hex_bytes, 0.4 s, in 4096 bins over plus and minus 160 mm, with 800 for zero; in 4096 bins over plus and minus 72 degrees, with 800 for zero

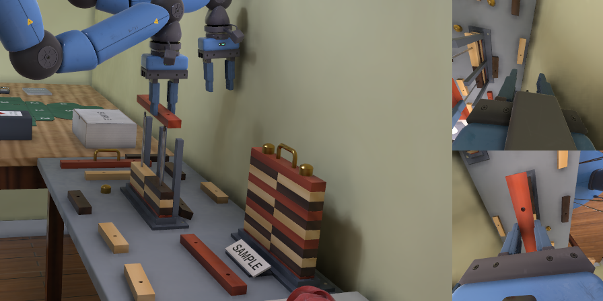R -120 272 1512, 2 100 5, -92 4 -38, 29. L 4 235 1712, 11 99 4, 92 -12 37, 44. Base. Camera 520, 2 23 97, 100 -9 0

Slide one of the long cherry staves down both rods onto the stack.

80B83B82E800800800FFF80080080080080080087F800800800
